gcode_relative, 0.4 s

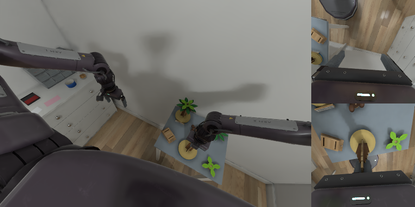R 368 -135 178, 0 0 -100, -29 -96 0, 4. L 427 389 317, 0 0 -100, 0 100 0, 110. Base. Camera 126 26 845, 57 19 -80, 32 -95 0

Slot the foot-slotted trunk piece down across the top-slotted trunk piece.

T1 G91 G1 X1.1 Y0.2 Z-6.9 A0.0 B0.0 C0.0 S0.0
